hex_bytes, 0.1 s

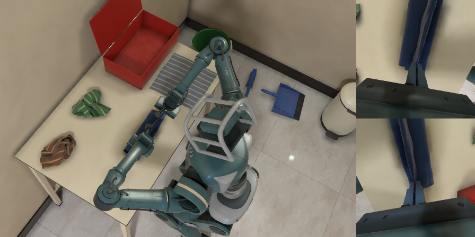R 35 1700 917, -27 96 4, -85 -26 46, 3. L -71 1701 737, -18 96 23, 83 27 -48, 2. Base. Camera 1758, 6 88 47, 100 -7 0

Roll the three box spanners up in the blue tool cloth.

8007A08027F47FB7FDF31801860804800800800F3E800800800
